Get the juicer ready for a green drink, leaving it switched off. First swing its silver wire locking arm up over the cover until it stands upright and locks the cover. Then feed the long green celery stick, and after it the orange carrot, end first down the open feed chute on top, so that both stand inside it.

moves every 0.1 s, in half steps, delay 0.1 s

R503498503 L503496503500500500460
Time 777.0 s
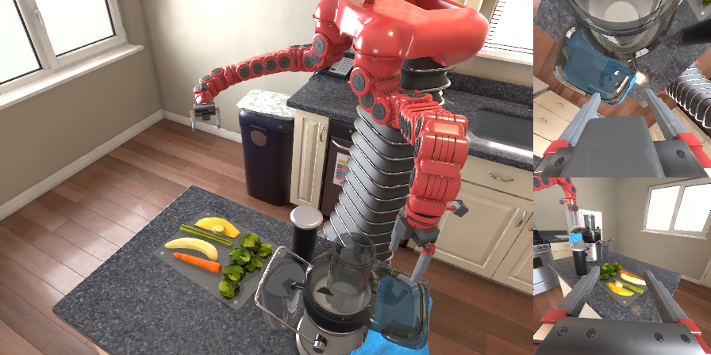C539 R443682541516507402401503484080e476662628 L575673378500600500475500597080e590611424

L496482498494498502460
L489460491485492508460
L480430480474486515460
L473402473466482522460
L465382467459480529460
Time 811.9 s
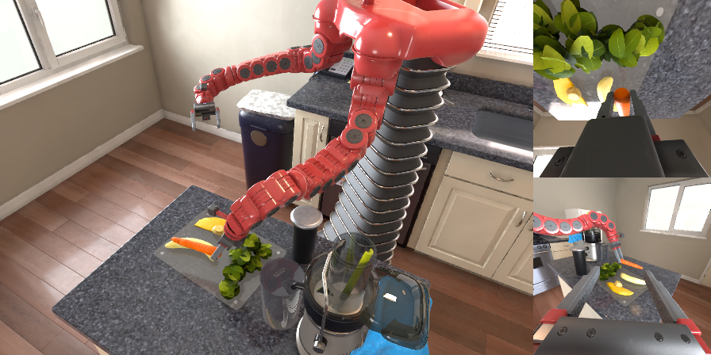C539 R443682542516507401401503484080e476662628 L459724429457588518462500407028e527667449

R503498500 Le515468484
L504494499497500500500e511464479
L506474486491502502500e512468489
L509450474483502502500e507468499
L512420457473504503500
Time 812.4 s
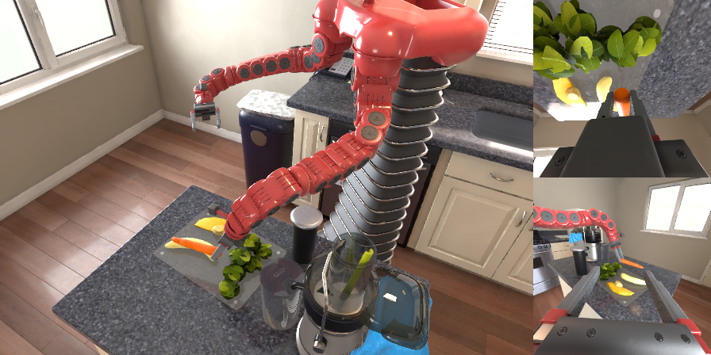C539 R443682541516507402401503484080e476662628 L459723428456589516462498407028e530661447

L512400447466506504500
R503496500 L514390437462508502500
L517390434460506501500
R503498500 L518390430455506500500e491460516
L520390426451506499500e473480532
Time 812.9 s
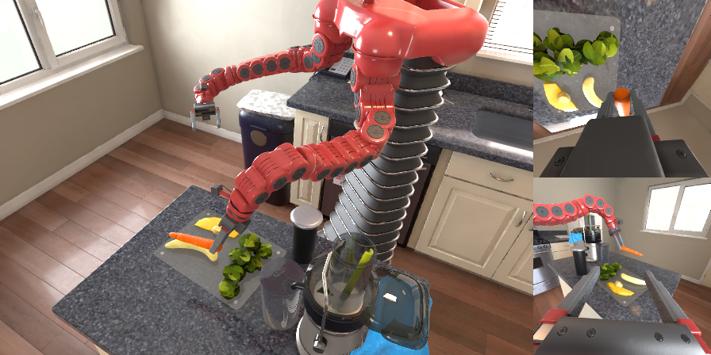C539 R443682541516507402401503484080e476662628 L462701415455589494458473413028e531651449

L521392425445504495500e462486539
L527392425444502491500e460484539
L531392427443502490500e467482535
L537390427441502485500e467482532
L545390428440502481500e470486529
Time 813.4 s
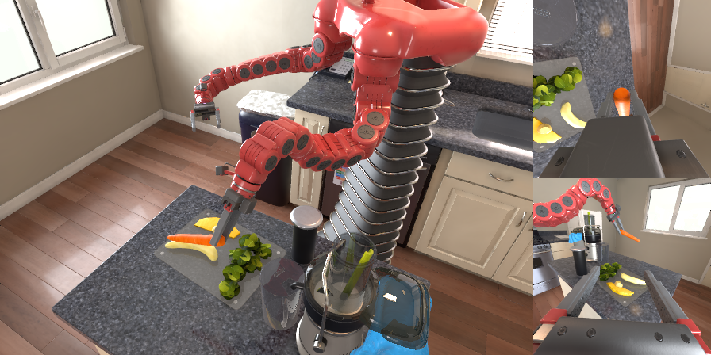C539 R443682541516507402401503484080e476662628 L468676397458581459453441434028e525646457

L551388434440502478500
L560390441442502474500
L568390450445500471500
L575392460449500467500
L581394468454500463500e483490517
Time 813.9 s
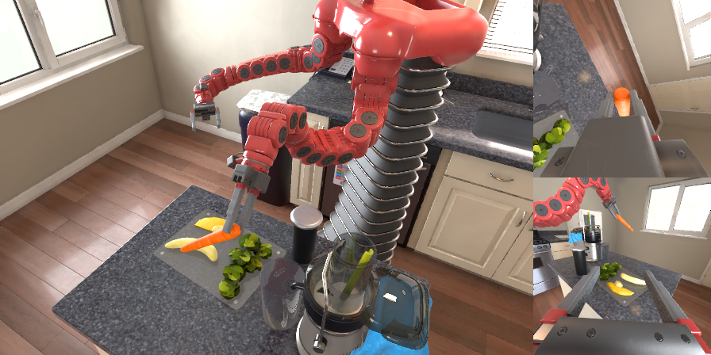C539 R443682541516507402401503484080e476662628 L482648381471558424438428469028e520641464

L588398478460502461500
L593402487464502460500
L597408494470502457500
L602410500474502456500
L603416507479502455500
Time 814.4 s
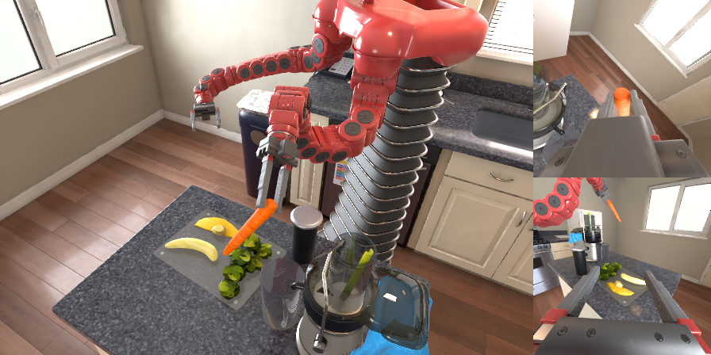C539 R443682541516507402401503484080e476663628 L500627377483541411419443489028e519638466

L604420512483502456500
L607426515487504455500
L608432519490504453500
L608436519491504451500
L600448519493504453500
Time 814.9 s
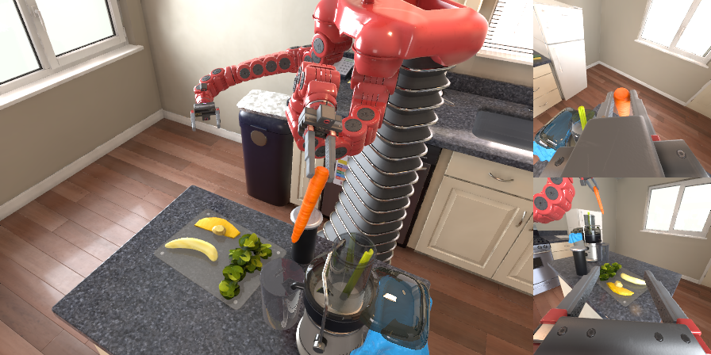C539 R443682541516507402401503484080e476663628 L527607380494533406402479499028e524626467

L576488510499504466500
L550530499503502479500
L523560487506500489500
L507574483507500496500
L501576483508500500500
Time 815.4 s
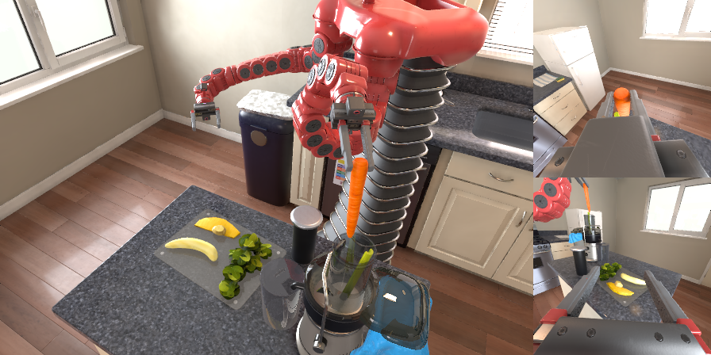C539 R443682541516507402401503484080e476663628 L541610380499534406400500501028e527629466

L504578483508500500500
L505580482510498499500
L507582481511500501500
L507584481513500499500
L509580484513500499500e513538497
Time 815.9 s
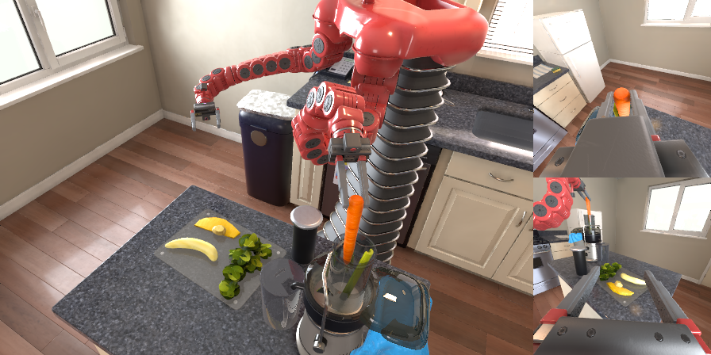C539 R443682542516507402401503484080e476662628 L541628376499541409400500501028e527639465

L509576486513500499500
L511572488511500501500
L512562489510500502500
L510554491508500500500
L507534496
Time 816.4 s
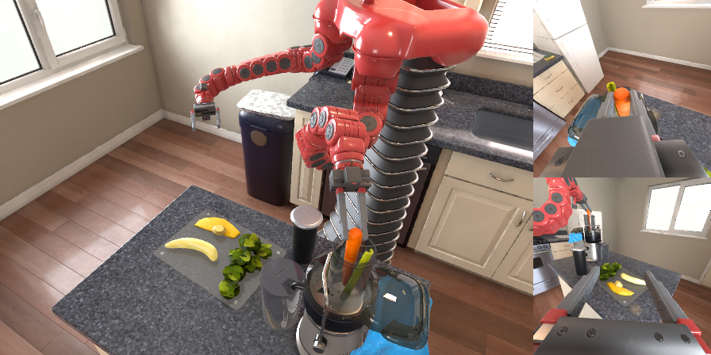C539 R443682542516507402401503484080e476663628 L542647372499549413400500501028e531648464

L503514500503500500500
hold
hold
hold
L503496500500500500512
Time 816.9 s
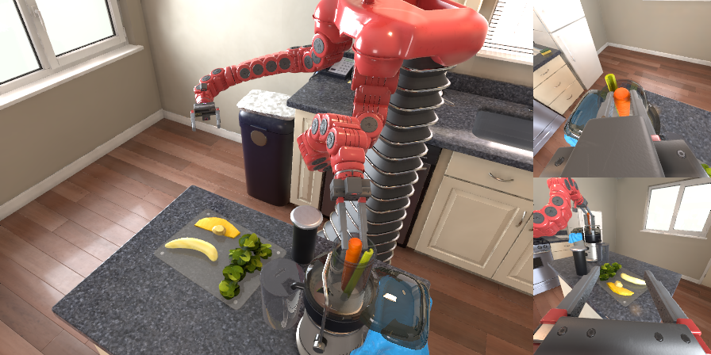C539 R443682541516507402401503484080e476663628 L543651371499552414400500501028e532650463

hold
hold
hold
L502490511
L503476530
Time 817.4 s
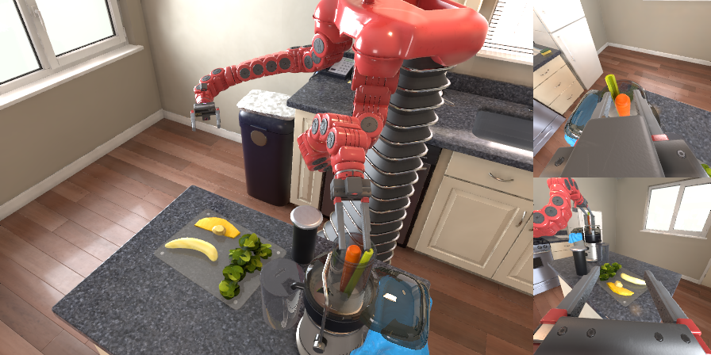C539 R443682541516507402401503484080e476663628 L543651371499552414400500501040e532649463

L503462548
L504454561
L503450567
L502446568e465446548
L503450564
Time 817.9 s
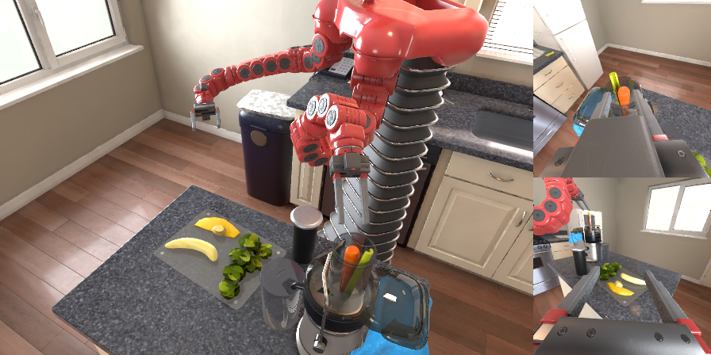C539 R443682541516507402401503484080e476663628 L543642383499551414400500501040e526643469

L501460555
L503472540e481470530
Le492478521
L502494506
hold
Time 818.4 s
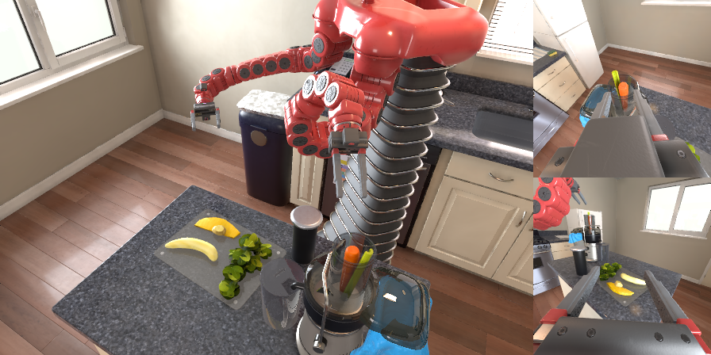C539 R443682542516507402401503484080e476662628 L543634392499551414400500501040e521633478

hold
hold
hold
hold
hold
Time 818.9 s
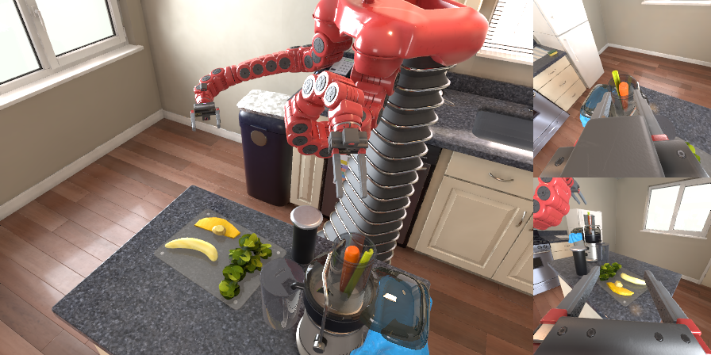C539 R443682542516507402401503484080e476662628 L543635392499552414400500501040e521633478

hold
hold
hold
hold
hold
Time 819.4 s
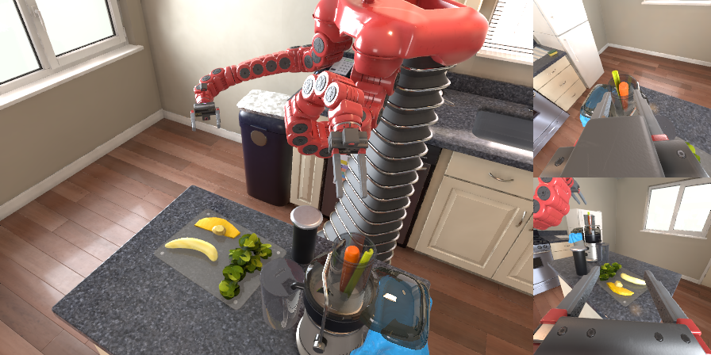C539 R443682542516507402401503484080e476662628 L543635392499552414400500501040e521633478

done
